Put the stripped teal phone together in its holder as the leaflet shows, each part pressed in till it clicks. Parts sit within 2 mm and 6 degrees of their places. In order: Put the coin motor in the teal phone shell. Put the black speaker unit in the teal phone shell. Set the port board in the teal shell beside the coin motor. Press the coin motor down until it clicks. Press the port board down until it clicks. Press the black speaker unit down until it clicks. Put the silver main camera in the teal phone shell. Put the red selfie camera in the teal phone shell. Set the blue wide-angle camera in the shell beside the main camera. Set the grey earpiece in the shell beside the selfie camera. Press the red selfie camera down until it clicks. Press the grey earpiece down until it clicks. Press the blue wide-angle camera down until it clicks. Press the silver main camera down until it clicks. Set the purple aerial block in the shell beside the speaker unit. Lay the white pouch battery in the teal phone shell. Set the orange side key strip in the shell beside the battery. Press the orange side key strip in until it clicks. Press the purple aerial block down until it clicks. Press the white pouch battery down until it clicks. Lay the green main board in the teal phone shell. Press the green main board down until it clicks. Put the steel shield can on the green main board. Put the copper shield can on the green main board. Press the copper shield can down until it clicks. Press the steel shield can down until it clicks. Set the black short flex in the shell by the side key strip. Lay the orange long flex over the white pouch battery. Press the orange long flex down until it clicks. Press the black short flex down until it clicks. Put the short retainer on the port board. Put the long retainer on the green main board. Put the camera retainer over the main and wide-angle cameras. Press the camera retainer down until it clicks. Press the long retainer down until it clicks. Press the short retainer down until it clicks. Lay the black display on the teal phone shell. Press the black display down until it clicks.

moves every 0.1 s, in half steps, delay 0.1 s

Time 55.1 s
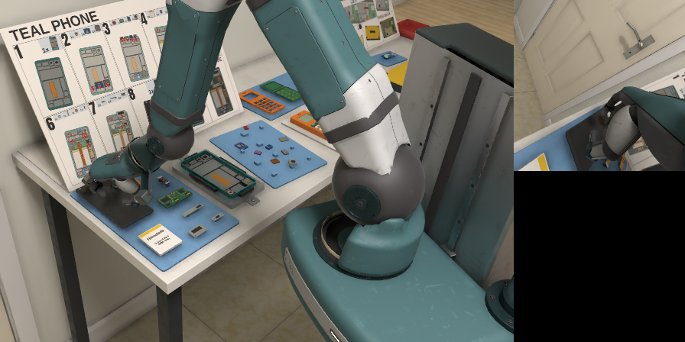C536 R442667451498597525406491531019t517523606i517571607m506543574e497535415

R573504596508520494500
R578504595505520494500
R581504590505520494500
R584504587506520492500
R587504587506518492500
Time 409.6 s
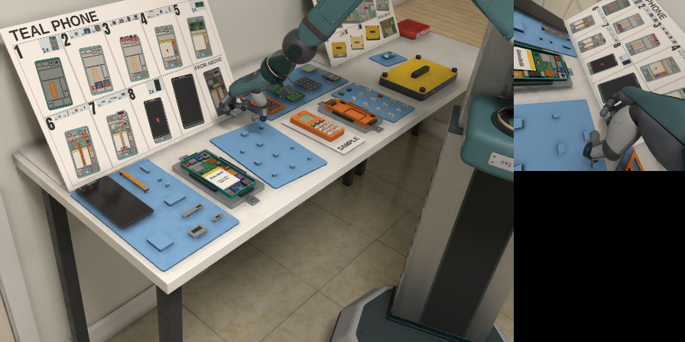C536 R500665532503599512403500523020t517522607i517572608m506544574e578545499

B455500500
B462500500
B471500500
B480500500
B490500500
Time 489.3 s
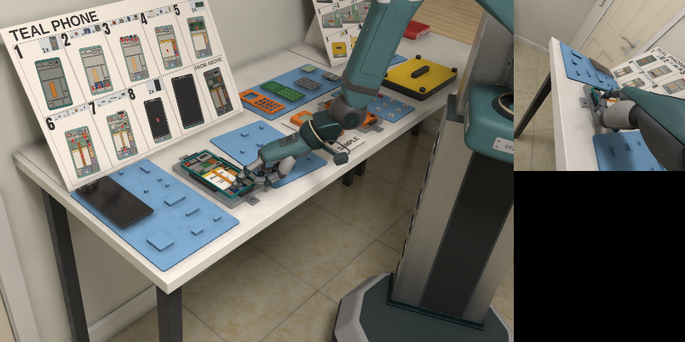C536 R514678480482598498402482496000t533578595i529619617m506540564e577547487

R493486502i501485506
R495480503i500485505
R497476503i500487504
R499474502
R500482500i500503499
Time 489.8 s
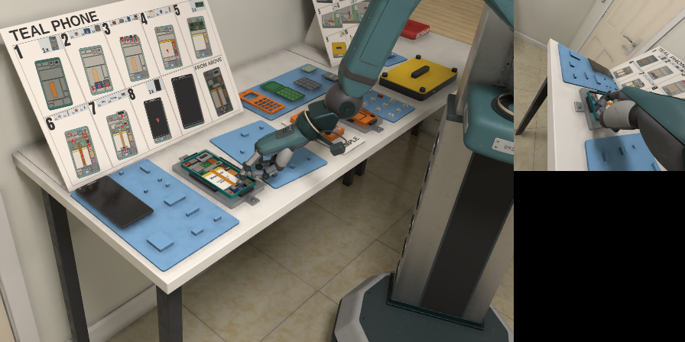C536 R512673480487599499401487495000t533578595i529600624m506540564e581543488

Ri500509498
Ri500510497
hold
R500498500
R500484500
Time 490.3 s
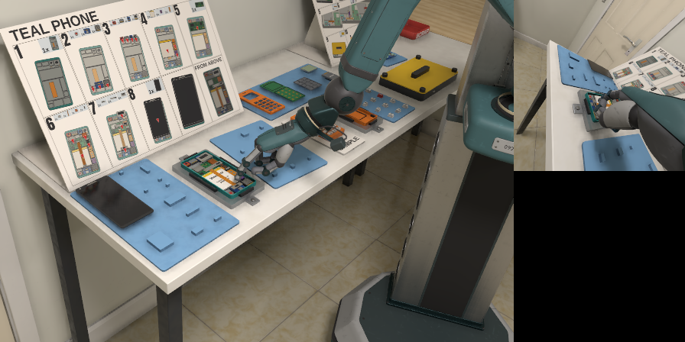C536 R513671480488599499401488495000t533578595i529609621m506540564e582542488

R500474500
R502478501
R502492501
hold
hold
hold
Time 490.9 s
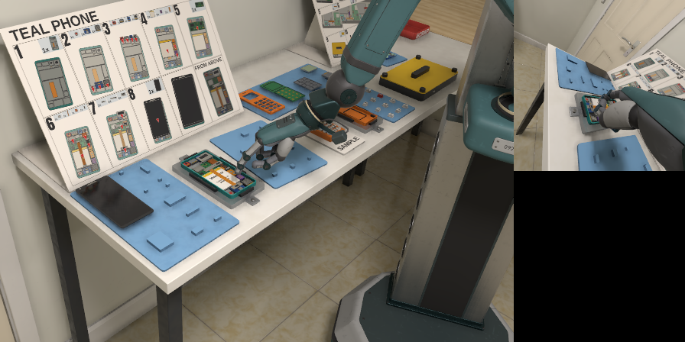C536 R513667480488599499401488495000t533578595i529610621m506540564e585539488

Rt500493508i498500501m500500501
Rt497473523i493499502m500501503
Rt490439531i490497502m500502507
Rt486428523i490495502m501501506
Rt486440508i492496501m501503507
Rt490461497
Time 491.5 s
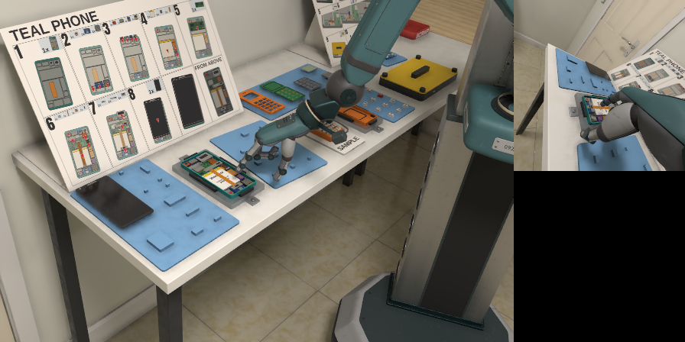C536 R513667480488599499401488495043t523516628i518607623m506541570e585539488

Ri498499500m500502503
hold
R497500500500498500500t499502500i500496501
R484500494504494501500i500495502
R465500489509488502500
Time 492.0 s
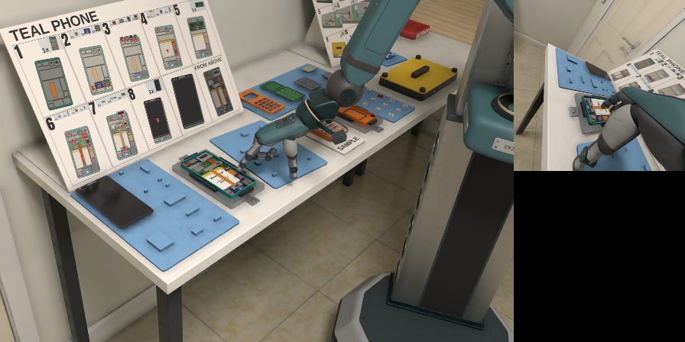C536 R512667480488599500401488494067t515491624i515603624m506544574e585539488

R441500483513482503500
R424500476517478504500
R410498470519474505500
R406500469522472505500
R403500470523472506500
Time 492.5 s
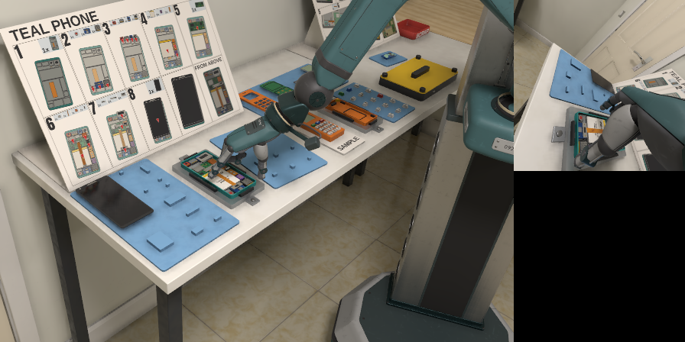C536 R494667475484598511404487475064t515493624i515600625m506544574e579545485

R403500470522472508500
R402500468524472509500
R400500467524472509500
R400500467524472509500
R402500468524474509500
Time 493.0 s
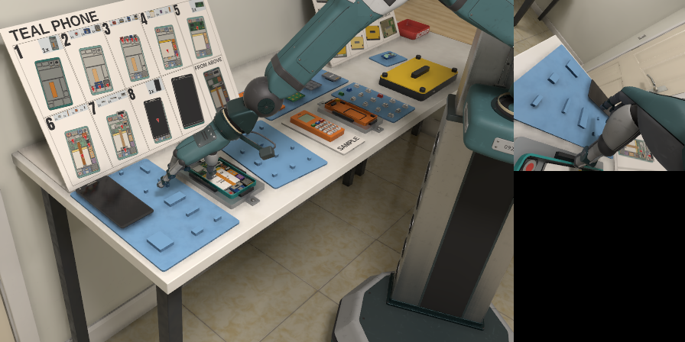C536 R468667469474593526414490449064t515493624i515600625m506544574e570558481

R400500467524474509500
R400500467524474509500
R406502469524476509500
R418504474521478509500
R443510481515484507500
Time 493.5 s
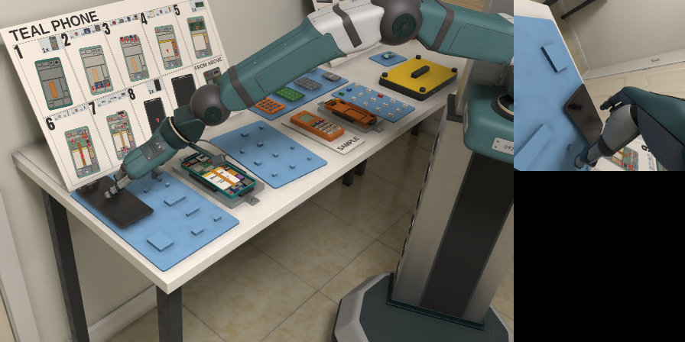C536 R443667462461584537428498430064t515493624i515600625m506544574e561580478

R466516488509490505500
R484512494
R494506498
R498500499
hold
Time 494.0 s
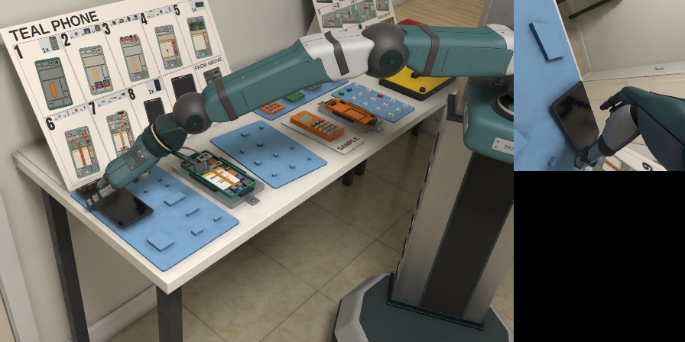C536 R437670460457581540433501426064t515493624i515600625m506544574e558595476

hold
hold
R497512500498502499500
R494522501497504497500
R494528501
R497520500
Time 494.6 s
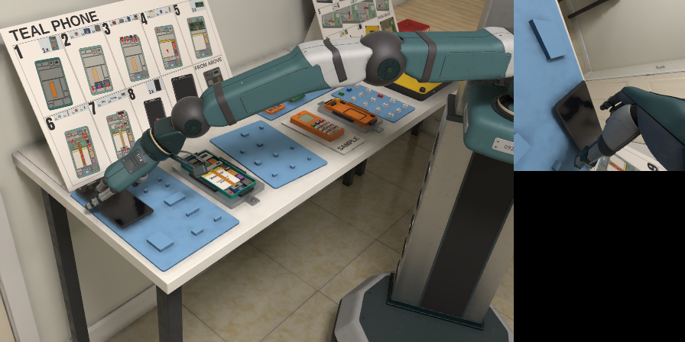C536 R436673460458582539432500427064t515493624i515600625m506544574e558599476

R500516500
R501510498
R501506498
hold
R500500500
Rt500506500i500496500
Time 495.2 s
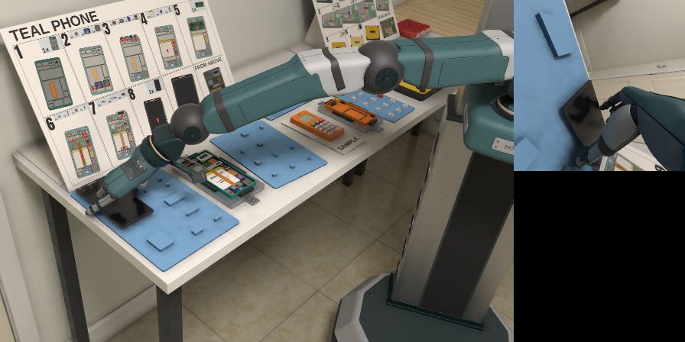C536 R436676460458582539432500427064t515493624i515600625m506544574e558604476

hold
Rt500505500i500496500
Rt500505500i500497500
Rt500506500i500496500
Rt500506500
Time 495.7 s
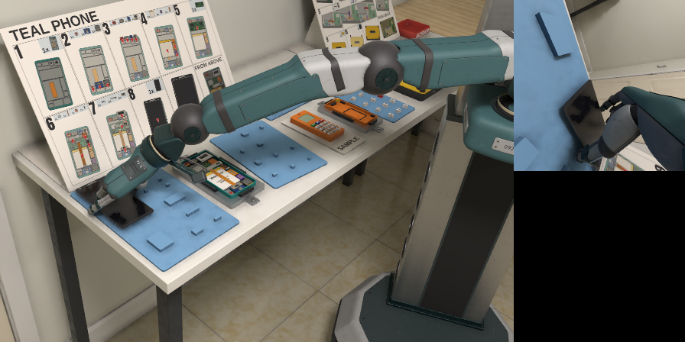C536 R436676460458582539431500427055t515500624i515595626m506544574e558604476

Rt500502500i500497500
Rt500506501i500495501
Rt500513500i500487501m500500497
Rt501520500i501481501
Rm500500497
Rt501519499i501481500m500500497
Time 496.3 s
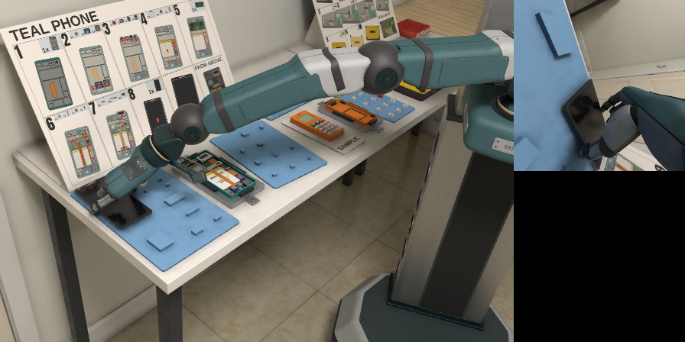C536 R436676460458582539432500427048t515504625i515592626m506544571e558604476

Rm500500497
Rm500500497
Rm500500497
R500498500
R500494500m500500497
R500488500
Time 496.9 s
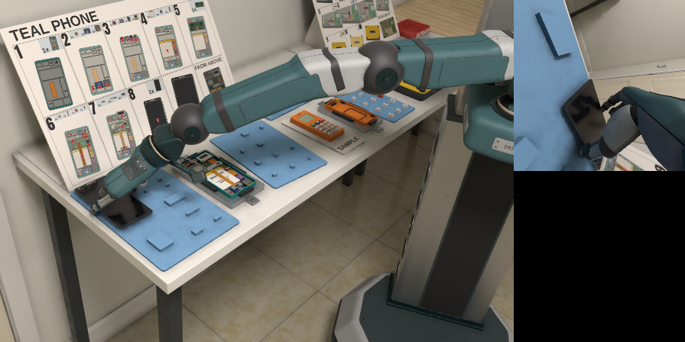C536 R436676460458582539432500427048t515504624i515591626m506544567e558604476

R500480500m500500497
R500470500
R500460500
R501454498m500501499
R501454498
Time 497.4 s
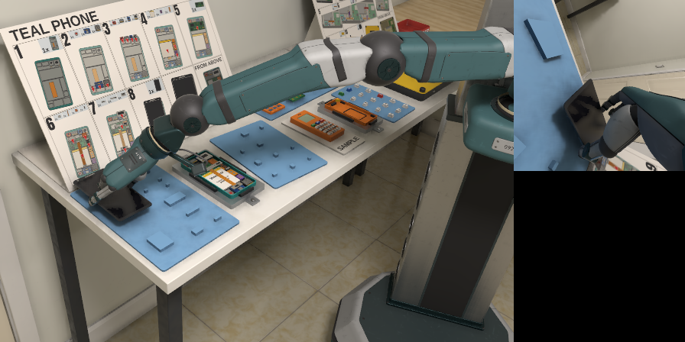C536 R436670460458582539431500427048t515504624i515591626m506544563e558598477

R500464500
R500480500
hold
hold
hold
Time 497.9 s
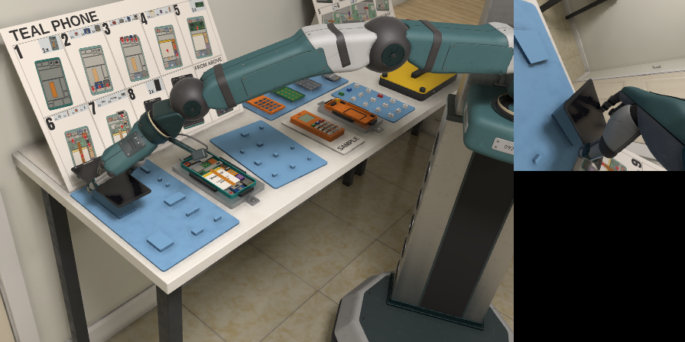C536 R436663460458582539432500427049t515504624i515591626m506545563e559593477

R516492503
R535484505
R560470508
R581462512
R594454515
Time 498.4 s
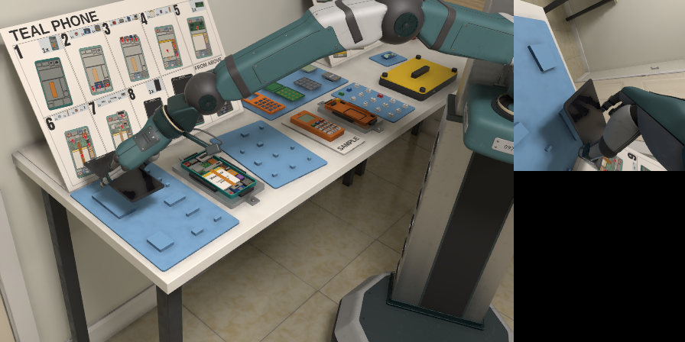C536 R444659461458582539432500427049t515504624i515591626m506545563e561579477

R600452517
R603452517
R601452518500500497500
R593456516
R577462514
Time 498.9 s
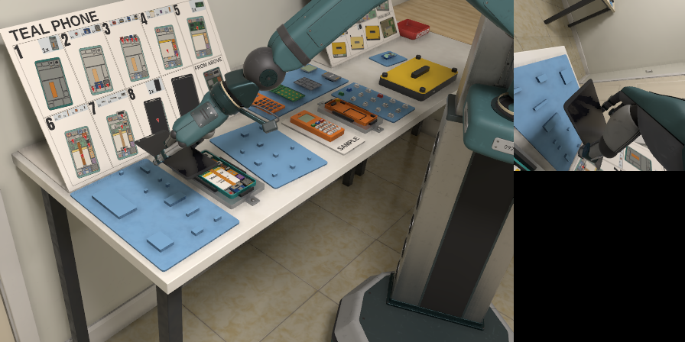C536 R470647465457582539432499427049t515504624i515591626m506545563e576550479

R546478510
hold
hold
hold
hold
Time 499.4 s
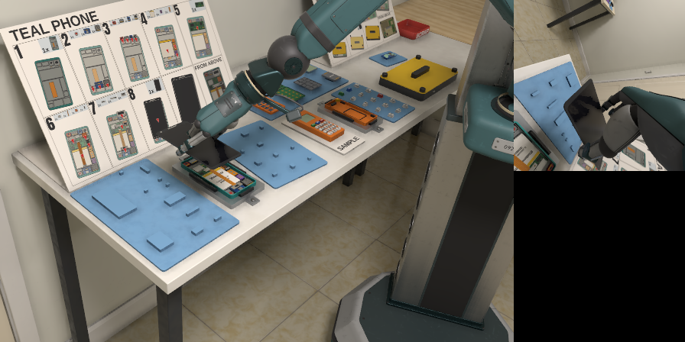C536 R478643466458582539432500427049t515504624i515591626m506545563e584541481

hold
R500500500 B497500495
B488500481
B475501462
R501498506 B464502446
R501498506 B459502439
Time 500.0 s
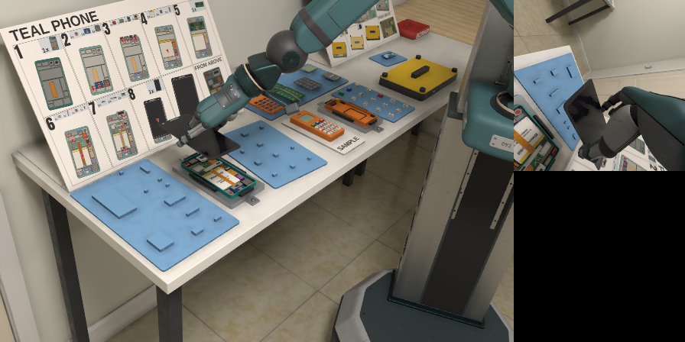C536 R477643478460582541428500430049t515504624i515591626m506545563e584541488

B460502441
B466502450
B477501465
B490500485
R499500494
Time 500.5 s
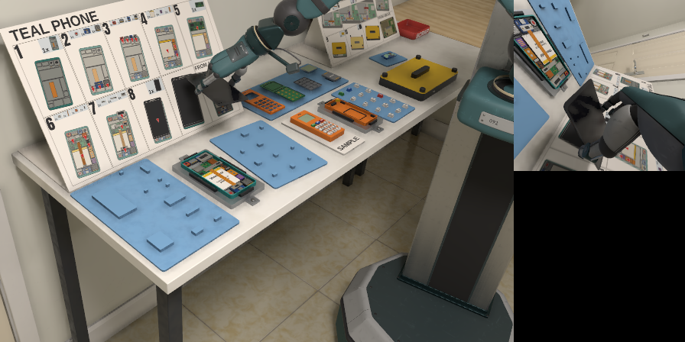C536 R483643528469582547416500445049t515504624i515591626m506545563e589541517

hold
hold
hold
hold
R500502497
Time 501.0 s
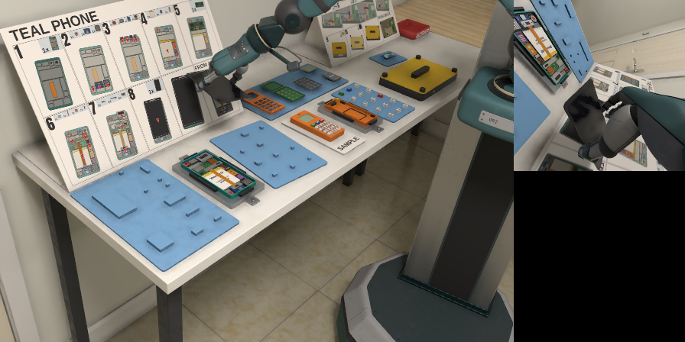C536 R483643529469582548416500445049t515504624i515591626m506545563e589541517

R503508487500498500500
R503516471500494500500
R505528450500492500500
R508540434500488500500
R511548421500486500500
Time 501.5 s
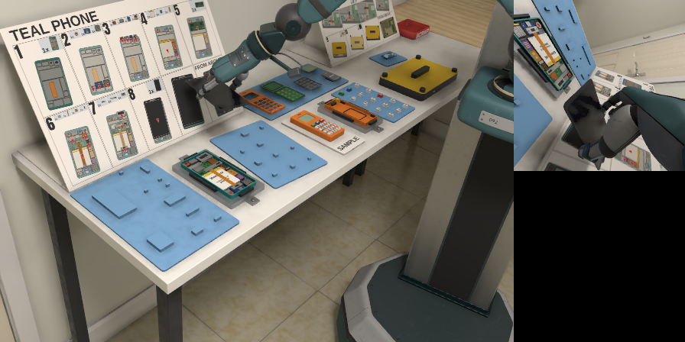C536 R483646523467582547418500443049t515504624i515591626m506545563e588542515

R511552414500484500500
R510552410500484500500
R510552410500484500500
R510550412500486500500
R509546420500486500500
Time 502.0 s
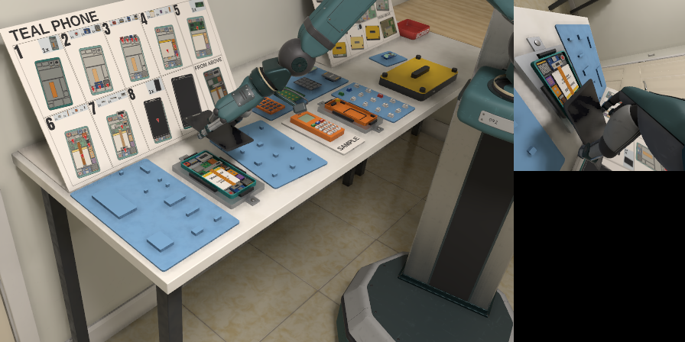C536 R485659502462582542426500432049t515504624i515591626m506545563e583548507

R508538434500488500500
R507532451500492500500
R503524471
R503520484
R501512493
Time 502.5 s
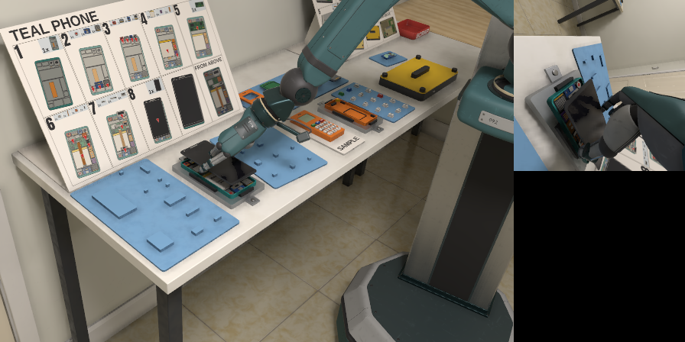C536 R486668488458582539432500426049t515504624i515591626m506545563e579554501

R501504496500500500500
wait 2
R500500500
hold
R500502500
R500506503498502499500
R500508503
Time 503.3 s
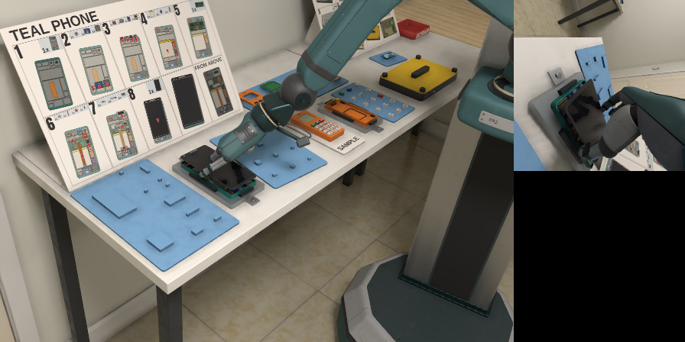C536 R487670487458582538433500426049t515504624i515591626m506545563e579555500

R500508500498502499500
R500506500498502499500
R500506500
hold
hold
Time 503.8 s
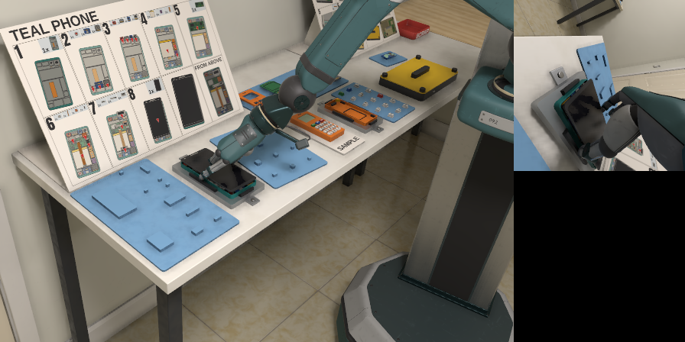C536 R487672487460583538431500427049t515504624i515591626m506545563e578556500

Rt501510500i501491500
Rt499500500i501500500
Rt500498500i500502500
Rt500496500i500504501
Rt500496500
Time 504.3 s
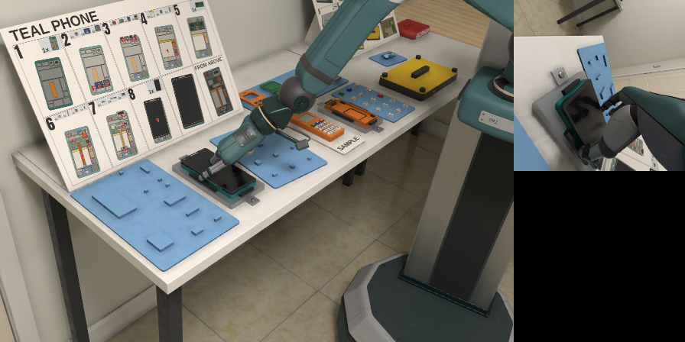C536 R487672487460583538431500427051t515503624i515593625m506545563e578556500

Ri500502500
hold
hold
R500496500i500501500
R500490500
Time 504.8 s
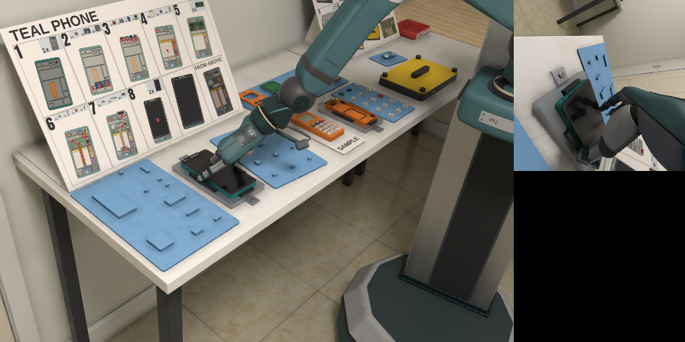C536 R487672487460583538431500427056t515499624i515596626m506545563e578556500

R500478500t500498500i500499500m500500502
R500468500m500499506
R500460500m500498507
R500454500i500501499m500499507
R500462500m500500506
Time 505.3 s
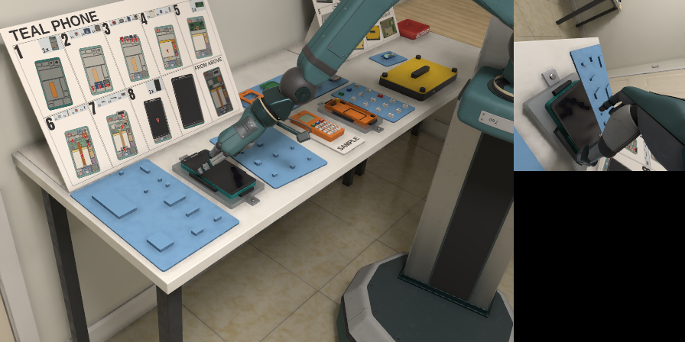C536 R487666487460583538431500427057t515497624i515596626m506544568e580552501

R500480500
hold
R500500500m500500501
hold
Rt505502501i500503500m500500502
Rt531519501i502511497m499499515
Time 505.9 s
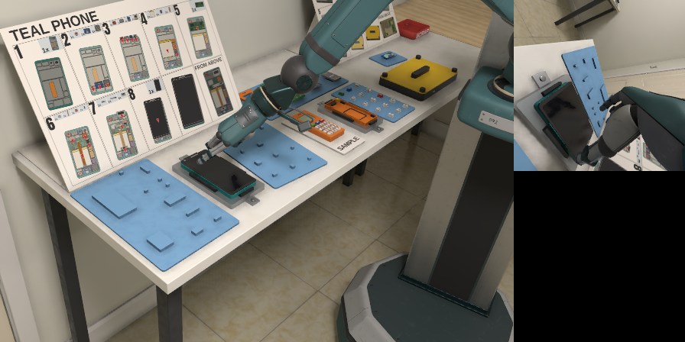C536 R487661487460583538431500427058t515497624i515597625m506543574e583549501

Rt554547488i506530486m497528545
Rt553572469i509539477m497581544
Rt521582454i509534475m499602515
Rt489566459m501579487
Rt478539475
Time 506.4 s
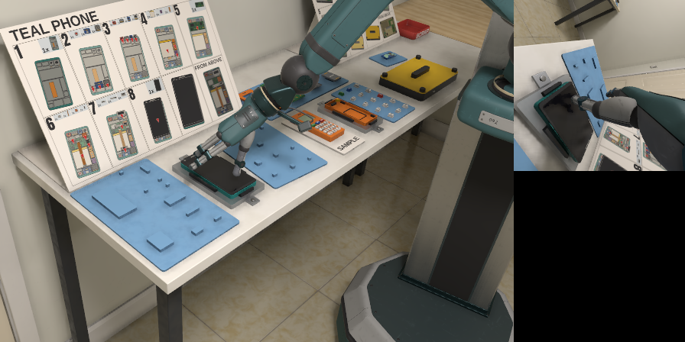C536 R487661487460583538431500427045t578565598i524636605m503613626e583549501

Rt486514492i501501499m500508494
Rt494499504i502492509m500481511
Rt493489513i503484515m500425514
Rt486483517i502474520m501397477
Rt478481514i502479514m501420443
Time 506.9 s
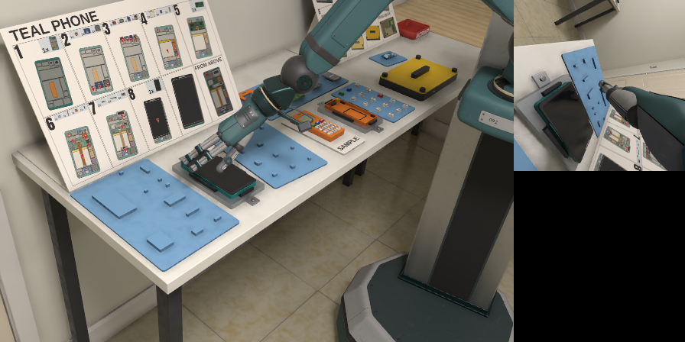C536 R487661487460583538431500427014t556599581i528636605m504620622e583549501

Rt481488507
Ri500491504
Rt495497501i499494503m500500492
Rt500497500
R503502503494506498500t501497501
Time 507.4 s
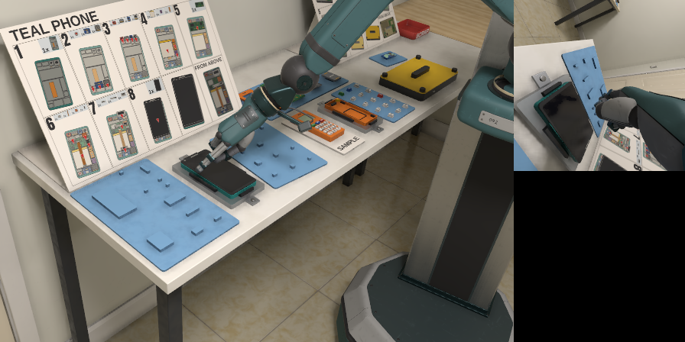C536 R487661487460583538431500427000t532581594i529612621m505540566e583549501

R511506506485516496500t501498500
R516508508477524494500t500499500
R521508509474528494500
R521510509474528494500
R520510511474528494500
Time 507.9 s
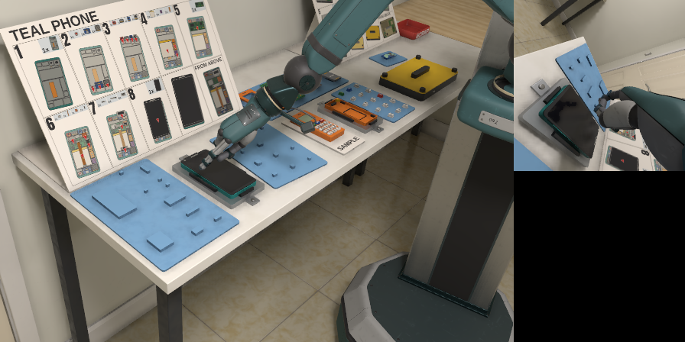C536 R490663488468590531422493438000t533578594i529610622m505540564e583548502

R520510511474528494500
R520510511474528494500
R520510511474528494500
R520512511474528494500
R520512511474528494500
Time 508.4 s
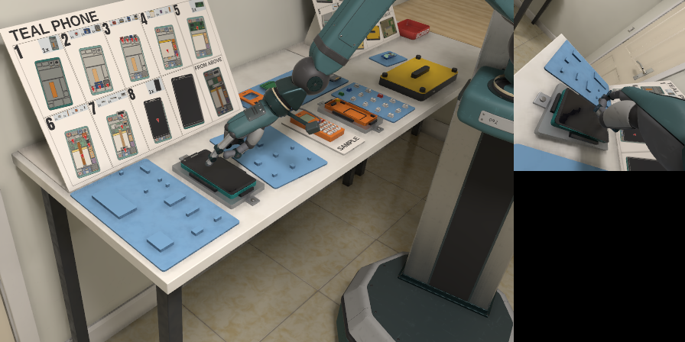C536 R495666490478596515409486462000t533578594i529610622m505540564e584547504

R520512511474528494500
R518514510478524495500
R514524509484518497500
R508528506491510498500
R503526503496504499500
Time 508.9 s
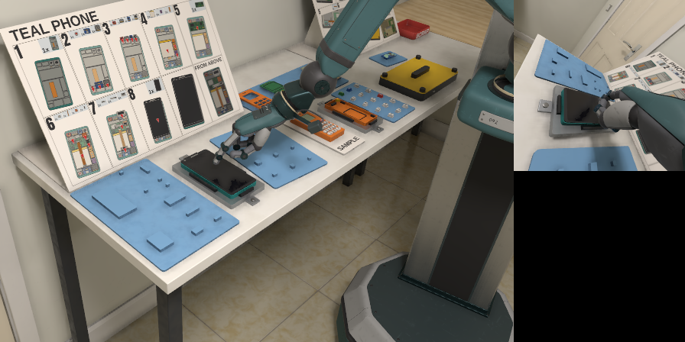C536 R500670492484599499402484486000t533578594i529610622m505540564e583548505

R502518501
R500512500
R500508500
hold
R502502501
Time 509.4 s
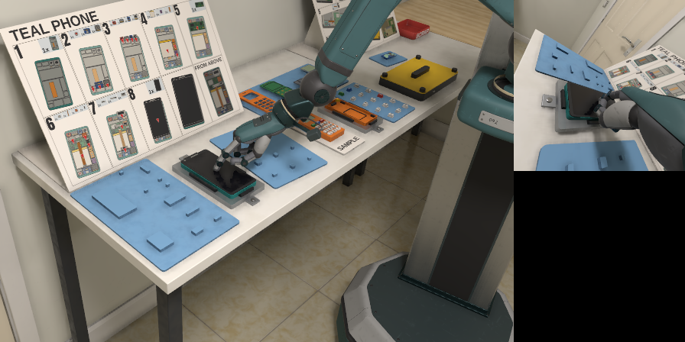C536 R501674492484599498402484489000t533578594i529610622m505540564e581551505

R505502504
hold
R503500503i500499500
R502498501i500499500
R502492501
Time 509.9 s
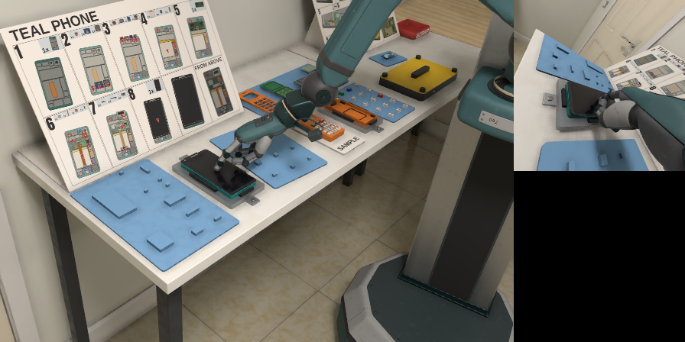C536 R501674492484599498402484489000t533578594i529612621m505540564e581551505

R500486503500500500500i500498500
R499480507500502500500
R499480517500504500500
R495484532500506500500i500501500
R493490541500508500500
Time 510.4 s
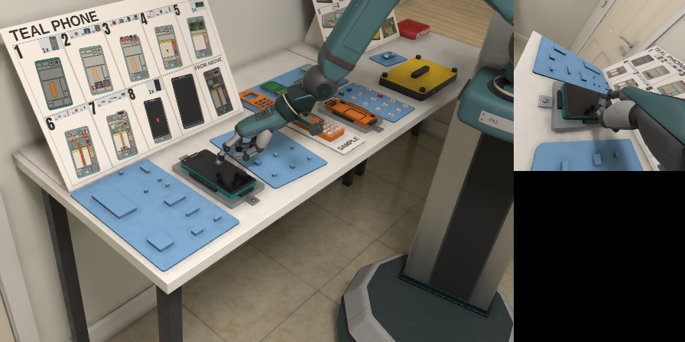C536 R501671494484599498402484490000t533578594i529609621m505540564e583548506

R491492542500508500500
R495494532500506500500
hold
hold
R500500503
